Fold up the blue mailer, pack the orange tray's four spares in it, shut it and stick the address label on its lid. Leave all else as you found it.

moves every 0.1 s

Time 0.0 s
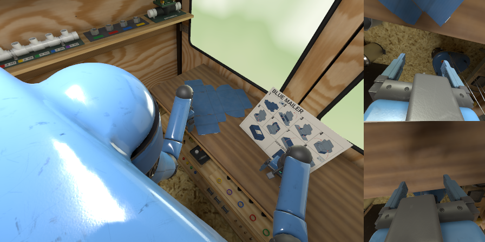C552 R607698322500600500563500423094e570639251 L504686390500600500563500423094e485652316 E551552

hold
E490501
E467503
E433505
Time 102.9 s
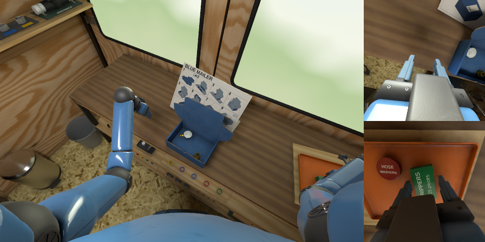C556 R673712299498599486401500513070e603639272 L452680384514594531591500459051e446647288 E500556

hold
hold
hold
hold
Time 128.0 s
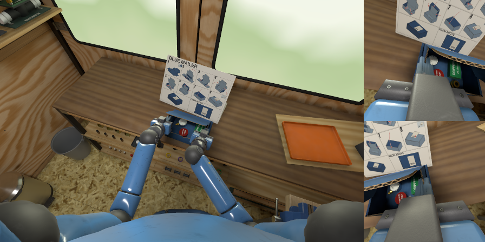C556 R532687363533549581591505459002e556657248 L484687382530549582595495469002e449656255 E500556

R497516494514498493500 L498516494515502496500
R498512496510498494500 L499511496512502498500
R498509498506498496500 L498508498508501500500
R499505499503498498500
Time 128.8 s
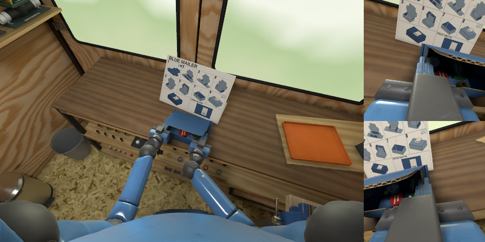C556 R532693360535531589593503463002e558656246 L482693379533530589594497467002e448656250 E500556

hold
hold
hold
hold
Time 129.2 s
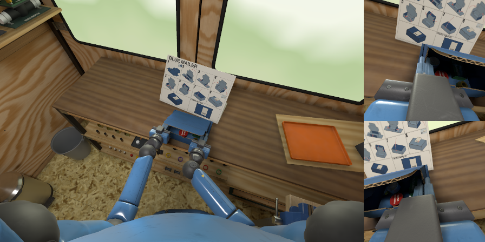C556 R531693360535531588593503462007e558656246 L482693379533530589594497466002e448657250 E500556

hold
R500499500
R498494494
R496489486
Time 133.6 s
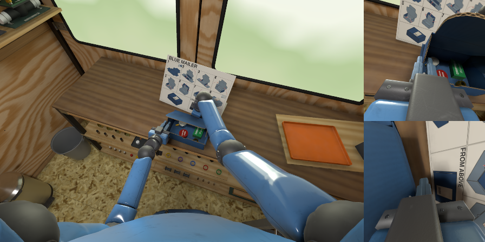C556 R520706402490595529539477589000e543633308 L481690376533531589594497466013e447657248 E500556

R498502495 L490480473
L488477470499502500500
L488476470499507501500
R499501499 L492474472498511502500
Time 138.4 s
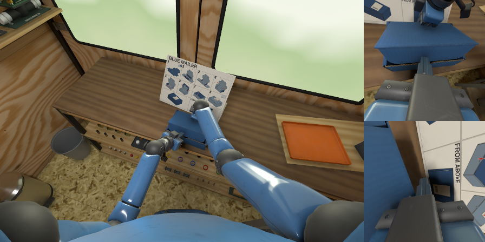C556 R523708405499589546542458580000e542638303 L502696363548561564580500440000e448657250 E500556

hold
hold
hold
L499497497501501500500
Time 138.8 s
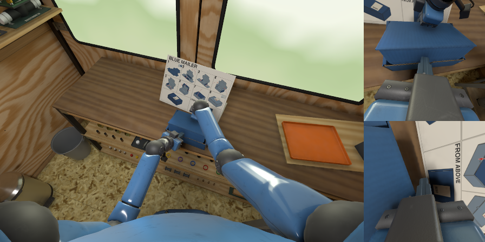C556 R523709405499589546542458580000e542638303 L501696362548560563580500440000e448657250 E500556

R501509501 L497494492
R503508501 L495490489501498499500
R504507500503501499500 L495484491501495499500
R504507501 L498478498501492499500
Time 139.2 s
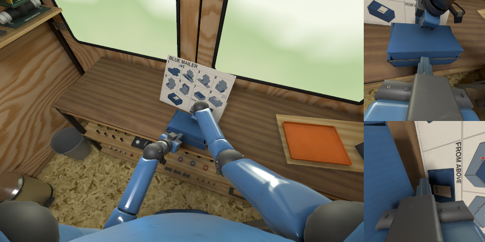C556 R524710405501588547543457579000e542638302 L500690358546559567582500443000e446656244 E500556

R503507501 L502475507500491500500
L508483519499491501500
R502505500501500501500 L512494528498491501500
R502502498499499503500 L510509524497491501500
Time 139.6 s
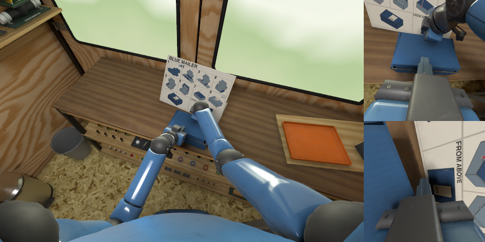C556 R524710405500589547544458580000e542638302 L503684366536560571590500455000e449657250 E500556

R502496495496498505500 L505519514496492502500
R507484490495498507500 L502522505497495502500
R511472486496498509500 L501519501498498501500
R515473484498498507500 L500515499
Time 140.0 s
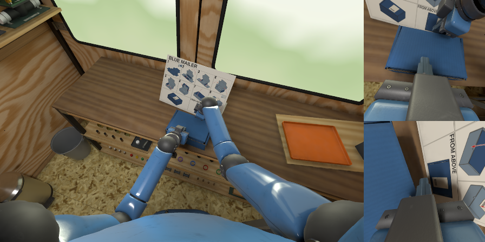C556 R527702400489591540545469584000e546641299 L504693368530564571592500461000e451656255 E500556

R517478485500499504500 L500510499
R518481486500499503500 L500508500
R517483487500499503500 L500508500
R511490492 L500507500
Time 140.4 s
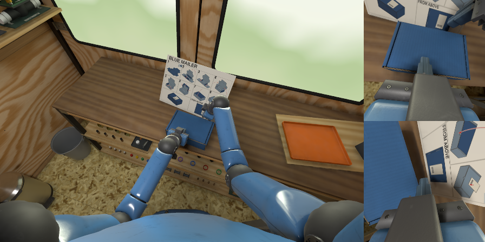C556 R535694394485590540545471584000e551646291 L504697368530564571592500461000e451656255 E500556

L500505500
hold
hold
hold
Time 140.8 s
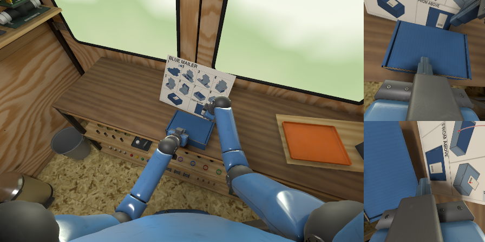C556 R535694394485590540545471584000e551646291 L504697368530564571592500461000e451656255 E500556

hold
R515483496500504498530 L493478496499499501500
R533469492501508495500 L484458491497497501500
R550476487501511493500 L468463481495494501500
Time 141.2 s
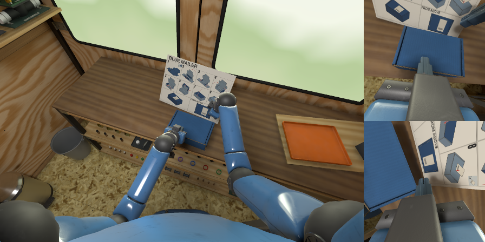C556 R544686391492591542550467580009e553647289 L499687365527567570593500464000e450656253 E500556

R561489484501513492500 L452480472494492501500
R567495483502514491500 L445489468493491501500
R568496483502515490500 L444491468492491502500
R567497482501515490500 L444491469492491502500
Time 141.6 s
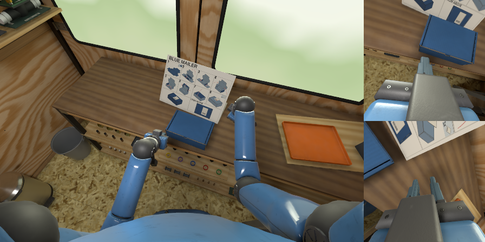C556 R570684385510589544560459569030e558650282 L478682353518573565597498475000e445656240 E500556

R567497482501515490500 L444491469492490502500
R568496482502515490500 L445491468492490502500
R568496481502515490500 L445491468492491502500
R568495481502515490500 L447491469492491502500
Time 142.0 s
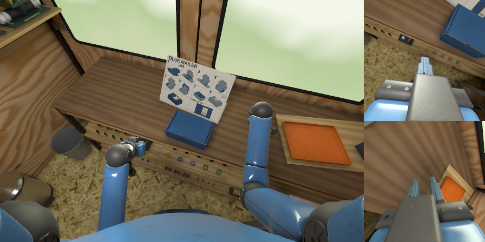C556 R602682377535585540568448552030e562652278 L451678338508582557599498490000e447655229 E500556

R567495481502515490500 L450492471493491502500
R567495481501515490500 L457493475494492502500
R567495481501515490500 L467494480495494502500
R567495481502515489500 L481497489
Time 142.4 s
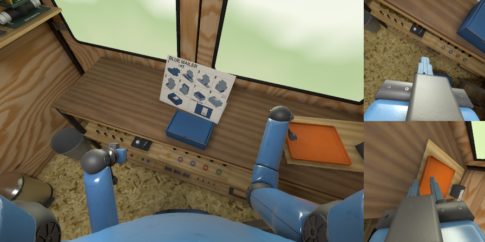C556 R631680368554577532569437535030e567651278 L435675328501586551600499500000e453654226 E500556

R566495480502515489500 L493499497
R563495481502515491500
R559494482502514491500
R553495483501512492500
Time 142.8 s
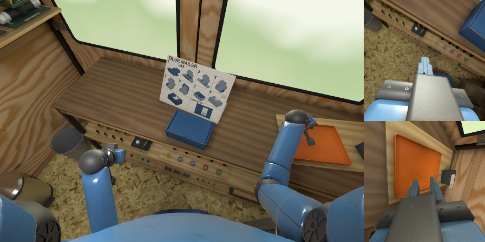C556 R658678361570568521566427519030e574649280 L434675327500586550600500500000e453654226 E500556

R546496486501510493500
R528497492501506495500
hold
hold
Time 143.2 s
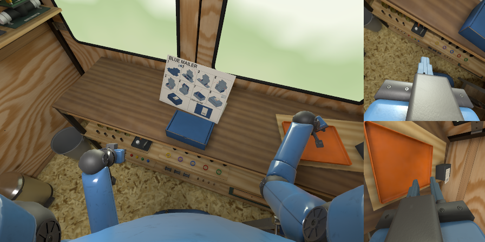C556 R667678358575564517563423514030e578647282 L434675327500586550600500500000e453654226 E500556

hold
hold
hold
R501500500
hold
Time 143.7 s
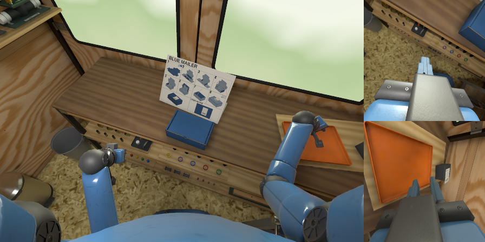C556 R668678358575564517563423514030e578647282 L434675327500586550600500500000e453654226 E500556

R501499500
hold
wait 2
B502498500
B508492500
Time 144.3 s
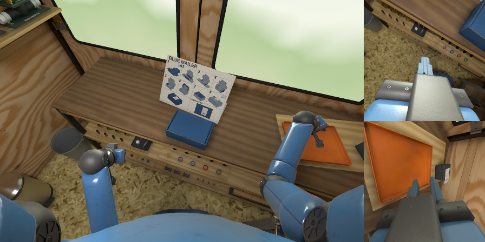C556 R668677358575564517563423514030e579647283 L434675327500586550600500500000e454654226 E500556

B516483500
B523475500
B529469501
B533465501
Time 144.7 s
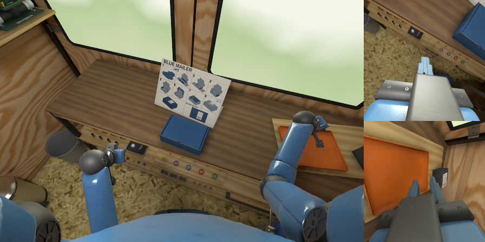C556 R668677358575564517563423514030e579647283 L435675328500586551600500500000e454654226 E500556

B534464500
B532465500
B528470501
B522476501
